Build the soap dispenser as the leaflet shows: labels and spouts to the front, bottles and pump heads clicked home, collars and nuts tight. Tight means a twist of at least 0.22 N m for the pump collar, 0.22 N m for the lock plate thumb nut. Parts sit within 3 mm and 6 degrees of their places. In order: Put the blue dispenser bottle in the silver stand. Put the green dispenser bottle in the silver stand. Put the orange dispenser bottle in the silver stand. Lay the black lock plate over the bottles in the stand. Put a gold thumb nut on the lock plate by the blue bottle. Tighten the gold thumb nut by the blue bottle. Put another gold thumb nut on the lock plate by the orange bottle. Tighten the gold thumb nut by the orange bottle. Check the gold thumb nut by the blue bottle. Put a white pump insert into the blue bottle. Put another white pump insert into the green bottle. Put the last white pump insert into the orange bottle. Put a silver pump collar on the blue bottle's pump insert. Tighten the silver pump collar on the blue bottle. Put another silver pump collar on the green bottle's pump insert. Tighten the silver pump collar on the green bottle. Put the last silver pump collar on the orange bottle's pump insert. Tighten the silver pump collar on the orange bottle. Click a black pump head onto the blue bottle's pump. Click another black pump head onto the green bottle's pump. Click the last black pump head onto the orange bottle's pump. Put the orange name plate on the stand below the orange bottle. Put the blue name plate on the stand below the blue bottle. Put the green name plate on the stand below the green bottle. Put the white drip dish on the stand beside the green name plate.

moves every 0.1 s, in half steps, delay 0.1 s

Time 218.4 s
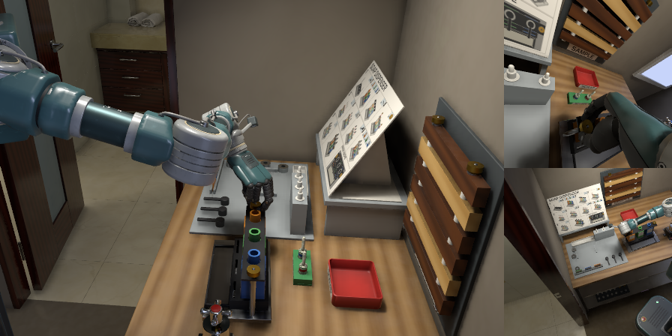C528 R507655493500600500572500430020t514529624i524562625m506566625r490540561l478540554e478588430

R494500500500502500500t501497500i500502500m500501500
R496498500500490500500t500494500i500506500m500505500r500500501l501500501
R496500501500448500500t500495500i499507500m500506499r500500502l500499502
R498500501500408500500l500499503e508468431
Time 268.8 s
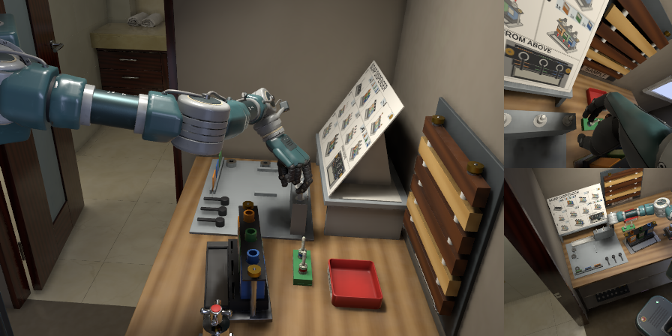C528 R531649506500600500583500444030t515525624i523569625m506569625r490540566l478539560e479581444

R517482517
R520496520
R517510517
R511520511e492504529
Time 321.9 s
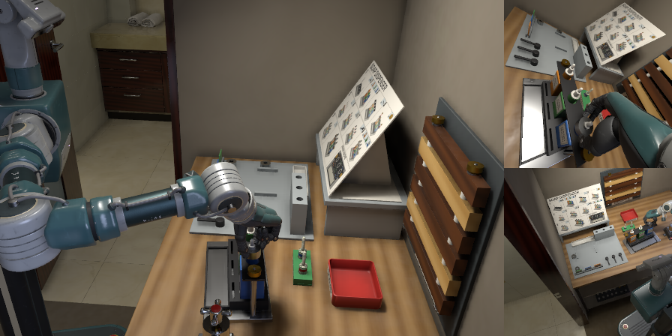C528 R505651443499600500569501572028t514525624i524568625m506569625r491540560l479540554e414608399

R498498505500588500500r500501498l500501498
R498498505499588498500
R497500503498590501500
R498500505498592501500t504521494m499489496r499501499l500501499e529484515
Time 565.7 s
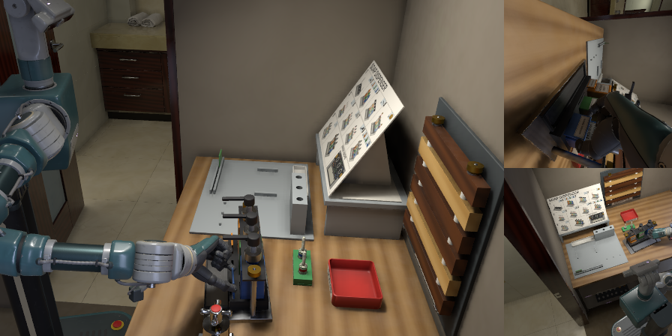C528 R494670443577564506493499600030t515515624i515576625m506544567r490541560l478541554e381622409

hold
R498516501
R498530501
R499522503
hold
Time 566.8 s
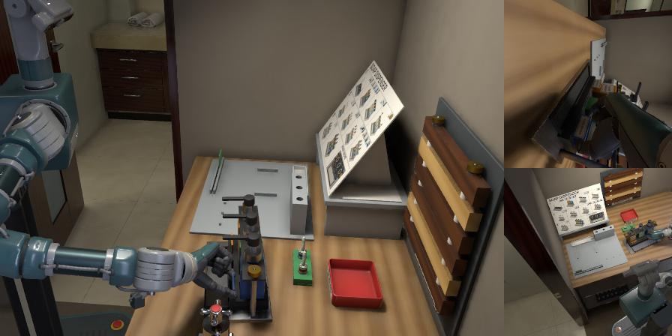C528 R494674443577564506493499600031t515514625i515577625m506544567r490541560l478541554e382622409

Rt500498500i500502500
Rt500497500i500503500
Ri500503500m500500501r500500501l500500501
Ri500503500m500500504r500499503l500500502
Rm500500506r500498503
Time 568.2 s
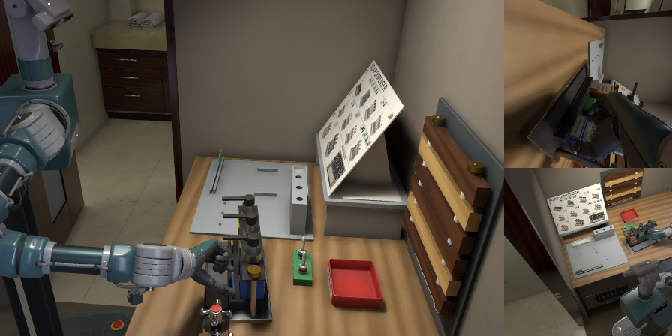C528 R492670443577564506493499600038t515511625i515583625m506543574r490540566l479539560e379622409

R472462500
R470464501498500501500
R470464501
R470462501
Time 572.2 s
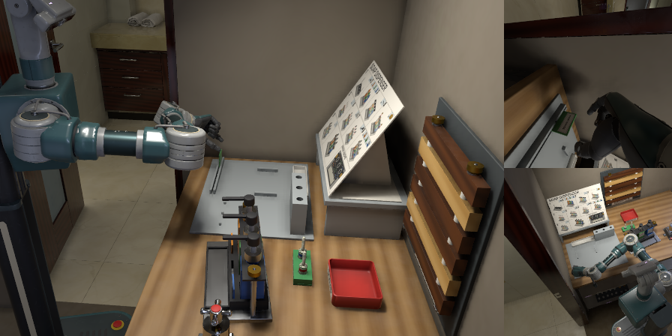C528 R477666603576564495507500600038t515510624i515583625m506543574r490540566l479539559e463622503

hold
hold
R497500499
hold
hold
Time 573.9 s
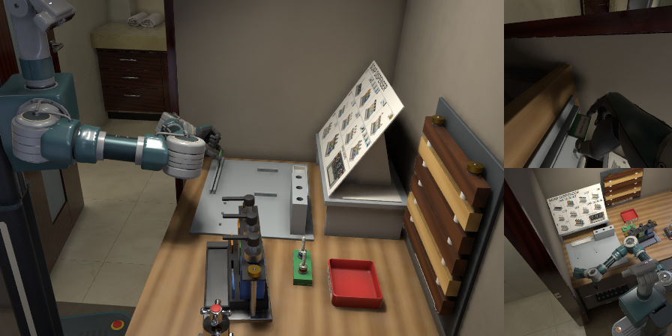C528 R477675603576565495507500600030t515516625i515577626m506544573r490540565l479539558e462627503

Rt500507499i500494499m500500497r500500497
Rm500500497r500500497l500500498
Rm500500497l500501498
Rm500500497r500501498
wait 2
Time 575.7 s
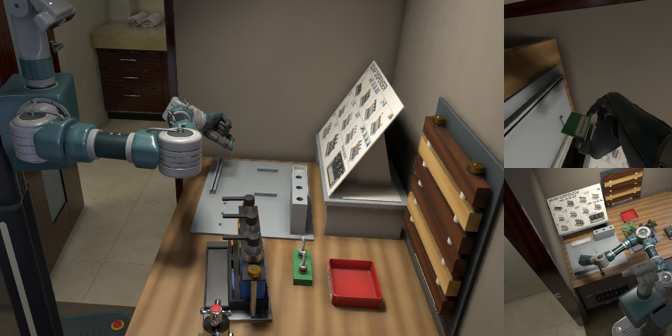C528 R490654579576565496505500600030t515516624i515577625m506545566r490542559l478540554e462613475

R539450395e463456386
R536452392498498501500
R530452392498498501500
R523454391500498500500
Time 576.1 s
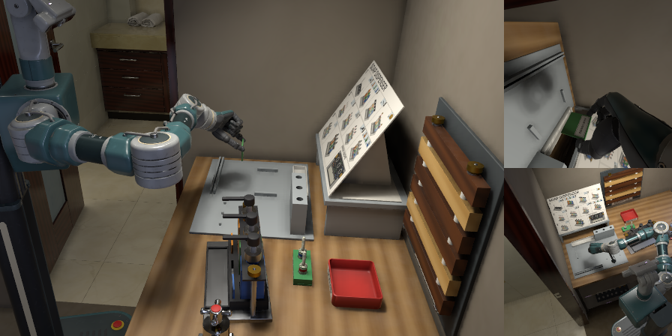C528 R498644556576565497503501600030t515516624i515577625m506545566r490542559l478540554e452605451

R518454389500496500500
R513456386e420478406
R506458386498498501500
R498458387500498500500
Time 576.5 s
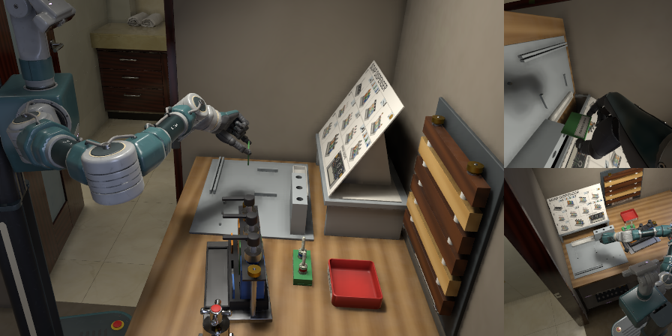C528 R501636534576565499501501600030t515516624i515577625m506545566r490542559l478540554e440602435

R491460386500496500500
R486462383
R480464386498498501500
R472468387498496501500
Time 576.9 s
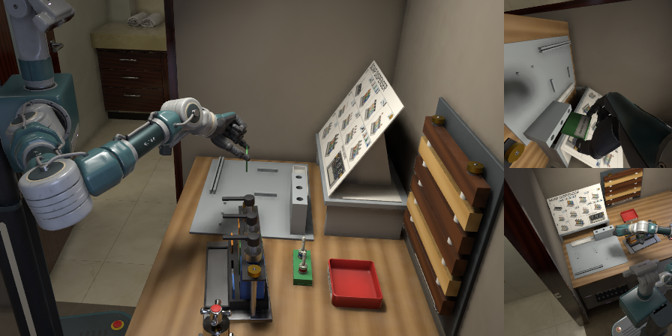C528 R499626505576565501498500600030t515516624i515577625m506545566r490542559l478540554e415605417

R466476387
R459484387498498501500
R454498389498496501500
R451510392
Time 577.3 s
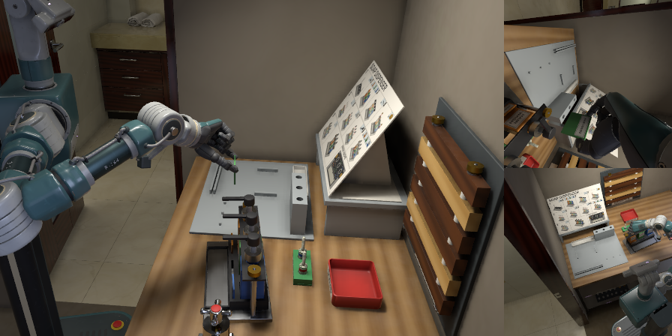C528 R491623481576565503496501600030t515516624i515577625m506545566r490542559l478540554e394613410

R451520405498498501500e414542492
R458530424498498501500t499506499
R472552453
R484576474
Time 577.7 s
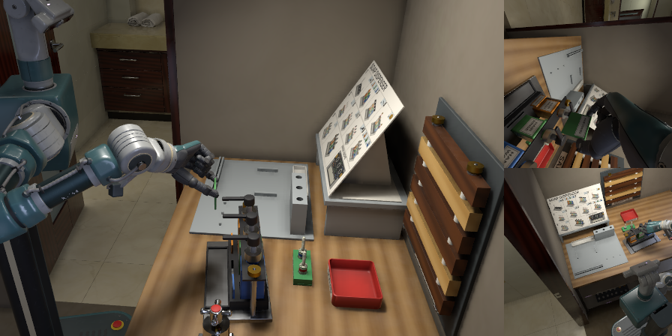C528 R483628464576565504494501600030t514516624i515577625m506545566r490542559l478540554e380619409

R491598488
R495612493e472514504
R504604494500500500500
R516586498
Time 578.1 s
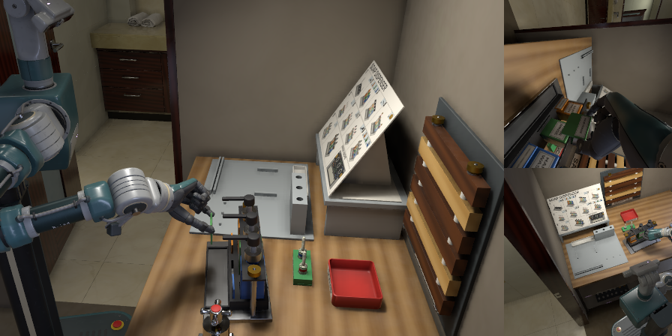C528 R482652461576565504494501600030t513516624i515577625m506545566r490542559l478540554e372623410

R530568501
R544550505
R546538504
R538530505
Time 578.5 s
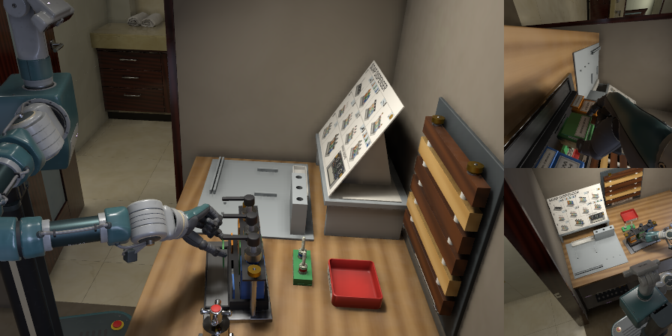C528 R489664461576565504494501600030t513516624i515577625m506545566r490542559l478540554e378621409

R519516504
R503502503
hold
hold
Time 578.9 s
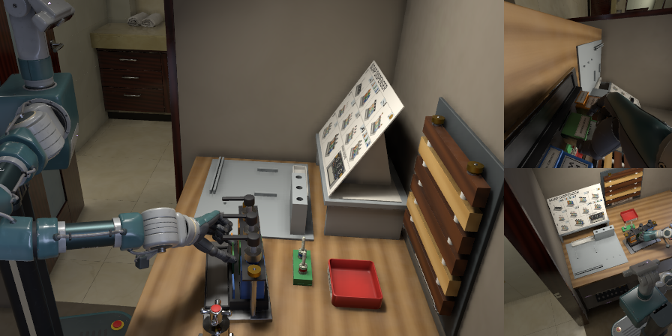C528 R493667461576565504494501600030t513516624i515577625m506545566r490542559l478540554e384619409

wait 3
R498498505
Rt501506500i501494500
hold
hold
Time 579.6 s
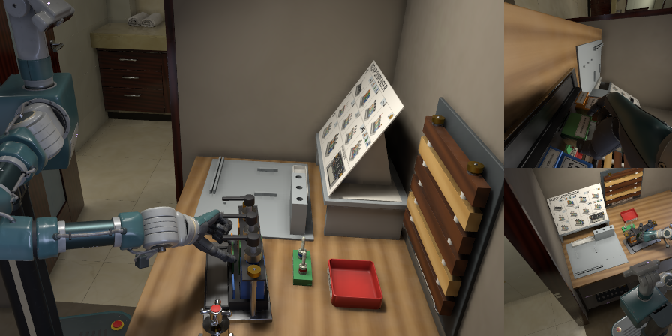C528 R493667462576565504494501600030t513516624i515577625m506545566r490542559l478540554e384619409

R498500505492500501500
R497502508485498501500
R498506507
R497508503496500501500
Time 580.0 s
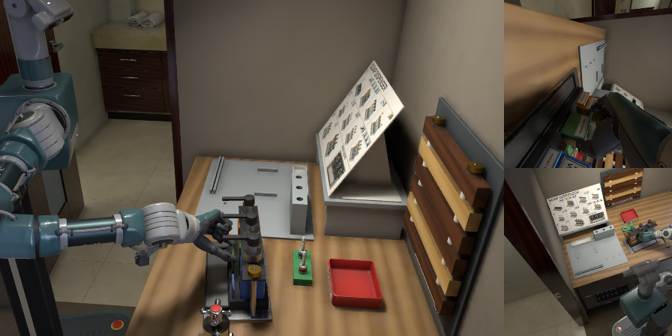C528 R493667462575566501493507600030t514516625i515577626m506545566r490542559l478540554e385618409

R496506501
hold
hold
hold
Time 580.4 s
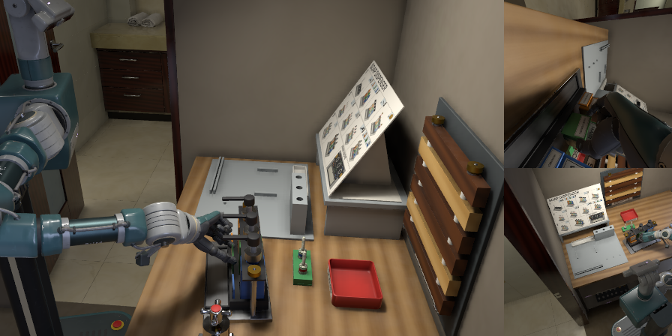C528 R493669462575566500493507599030t514516625i515577626m506545566r490542559l478540554e386618409

R498498505
R497498508
R498500505502500499500
R498500501504500499500
R497502499508500499500
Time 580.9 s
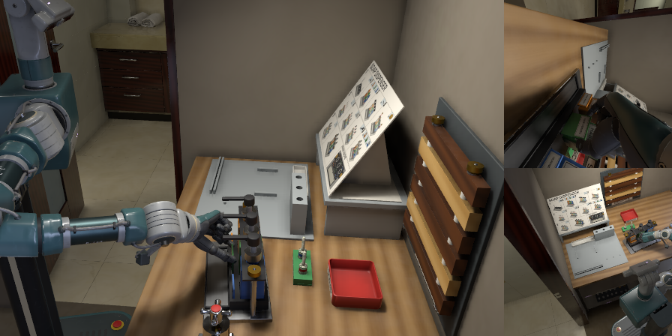C528 R493669463575566501493507600030t514516625i515577626m506545566r490542559l478540554e386618409

R499504496511500500500t502506499
R498504494511500500500
R498504494509500501500
hold
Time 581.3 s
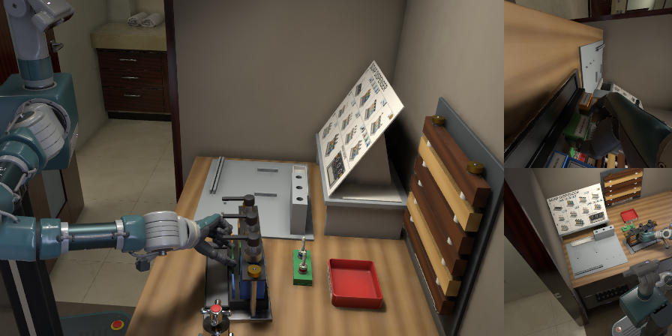C528 R493670462575566505493500600030t515516624i515577626m506545566r490542559l478540554e385619409

hold
hold
R499516503
R499530503
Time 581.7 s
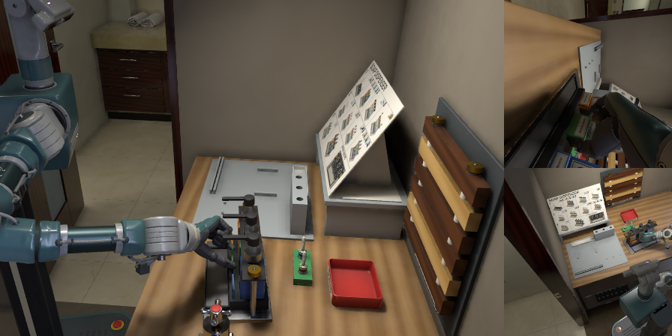C528 R493671462575566507493498600030t515516624i515577626m506545566r490542559l478540554e385619409

R496522501
R496506501
hold
hold
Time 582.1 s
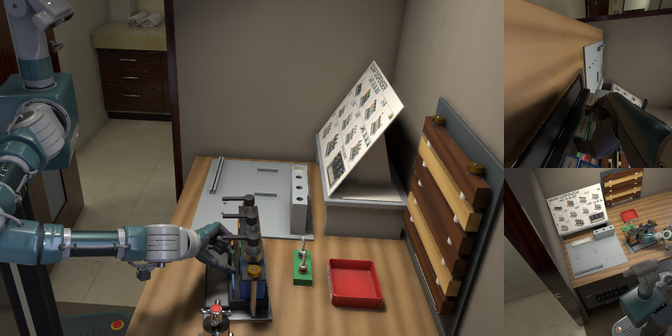C528 R493675462575566507493498600030t515517624i515577626m506545566r490542559l478540554e386619409

Rt500504500i500495499
Rt500501500i500498500
Rt500499500i500501500
R499498503t501499500
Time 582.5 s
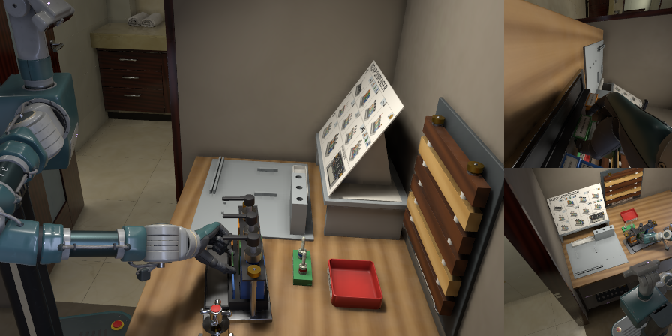C528 R493675462575566507493498600030t514516624i515578626m506545566r490542559l478540554e386619409

Rt501498500i501502500
Rt500497500i500502500
Rt500496500i500503500
Rt500497500m500499503r500500502l500500502
Rm500499505r500499505
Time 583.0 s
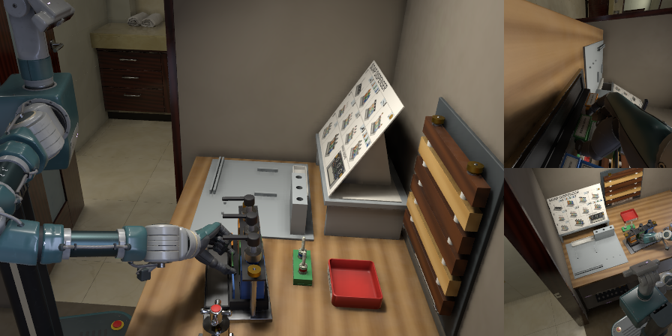C528 R493675462575566506493498600035t515513624i515581626m506545566r490542559l478540554e386619409

Rm500500506
Rm500500505r500498503l500500502
Rr500500502
Rr500500502l500500502
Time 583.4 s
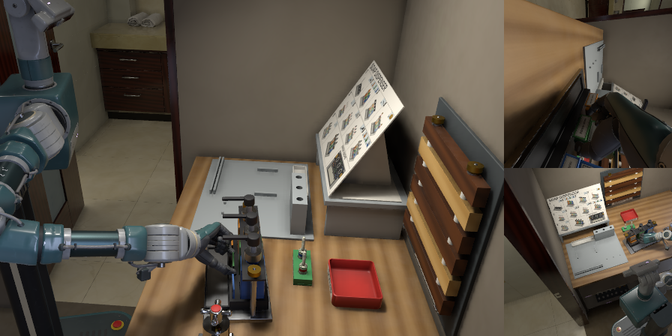C528 R493675462575566507493498600037t515511624i515582626m506544572r490541564l478540556e386619409

hold
R496494501l501499502
R492482501l501499502
R485468501
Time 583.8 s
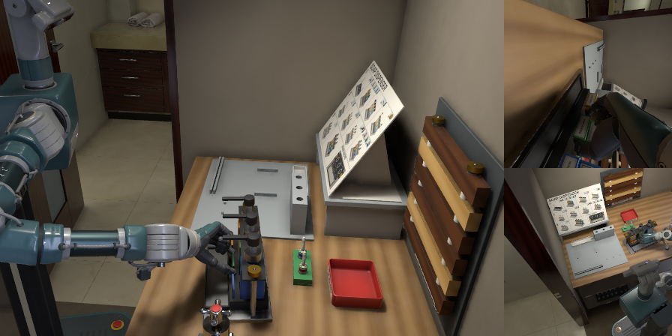C528 R493674462575566507493498600037t515511624i515582626m506544574r490541566l478540559e386619409

R479462501
R475464501497500499500
R474464499
R472464500
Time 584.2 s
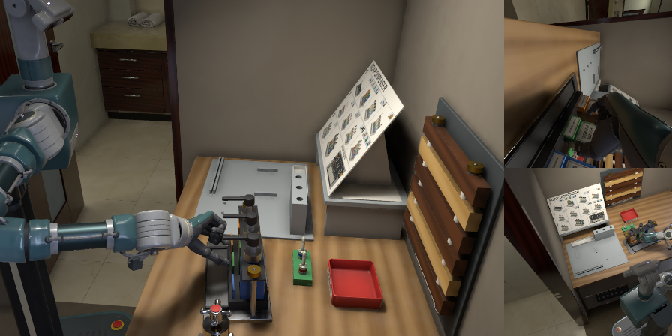C528 R488667461575566506493499600037t515511624i515582626m506544574r490541566l479539560e381620409

R470466501497500499500e469516503
R470468501
R473468502
R475474501
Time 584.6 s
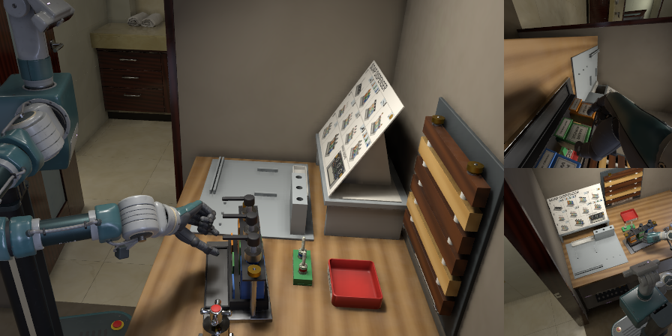C528 R482659461576565505493500600037t515511624i515582626m506544574r490541566l479539560e372622410

R485484501
hold
hold
hold
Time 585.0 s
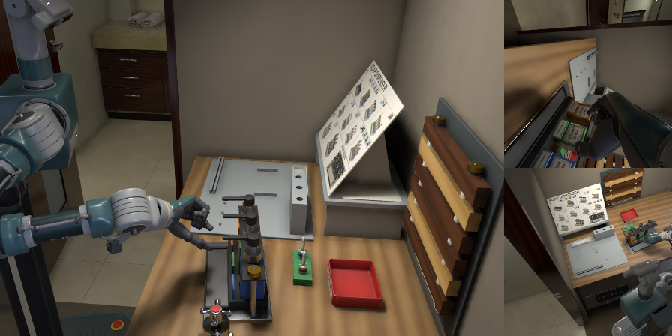C528 R480657461575565505493500600037t515511624i515582626m506544574r490541566l479539560e370623410

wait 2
Ri500501500m500500501
Rt500495501i502507501m499501512
Rt500486501i505515501m498513534
Rt500480499i507520499m499544547
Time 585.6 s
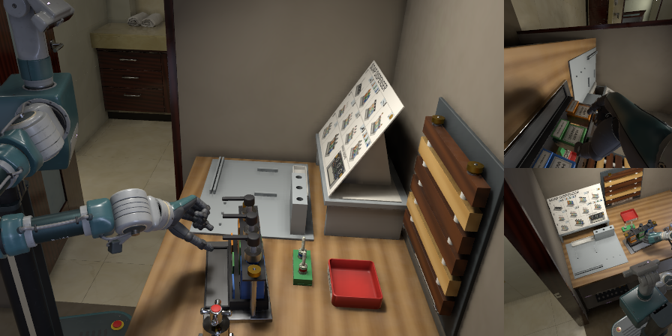C528 R480657461575565505493500600042t515508625i516587626m506543581r490541566l479539560e370623410

Rt500482497i507516497m501558537
Rt500490498i504508498m502542517
Rm502525502
hold
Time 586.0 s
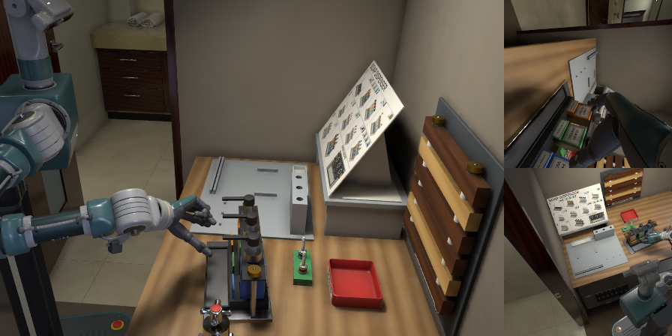C528 R480657461575565505493500600096t515488623i523606624m506598626r490541566l479539560e370623410

hold
hold
R499472503t500505501i500495501m500494500
R499442503t500510501i500489501m500488500
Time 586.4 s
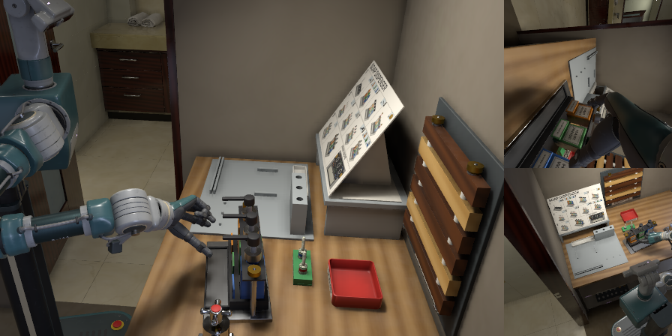C528 R480655461576565505493500600096t515489623i523604625m507604625r490541566l479539560e370622410

R500418506498502501500t500513501i500488501m500488500
R503408514498504501500t500513500i500489500m500488500
R511422530500512504500t500512500i500489500m500488500
R521444545501518508500t500512500i500489500m500488500
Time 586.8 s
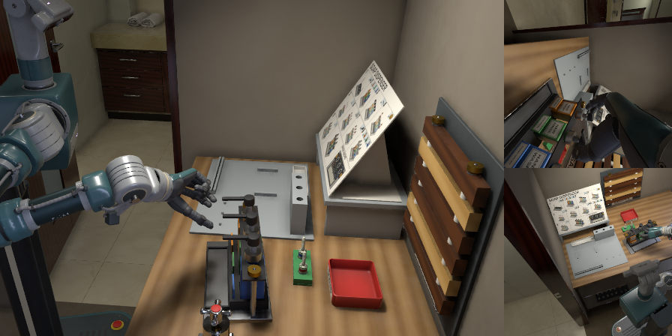C528 R481639462575566503496501600072t515504624i523590626m506590625r490541566l479539560e373621409

R528462558501522513500t500513500i500489500m500488500
R530474563501526513500t500511500i500489500m500488500
R531482565502526512500t500510500i500488500m500488500
R531488565503528514500t500509500i500487500m500488500
